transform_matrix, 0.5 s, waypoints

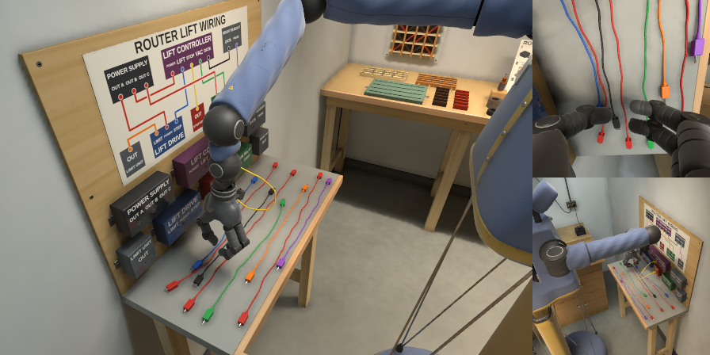R 712 148 77, 8 10 -99, -97 25 -5, 23, tips 0 -24 158, 15 21 159, -15 22 159. Base. Camera 335 681 768, 33 -74 -58, -91 -40 0
matrix: -0.243 -0.967 0.082 0.712 -0.962 0.251 0.104 0.148 -0.121 -0.053 -0.991 0.077; gripper: 0.023; thumb: 0.000 -0.024 0.158; index: 0.015 0.021 0.159; middle: -0.015 0.022 0.159
base: 0.000 0.000 0.000

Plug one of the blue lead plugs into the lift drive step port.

matrix: -0.269 -0.960 0.082 0.722 -0.953 0.277 0.123 0.149 -0.141 -0.045 -0.989 0.073; gripper: 0.024; thumb: 0.000 -0.024 0.159; index: 0.015 0.022 0.160; middle: -0.015 0.023 0.160
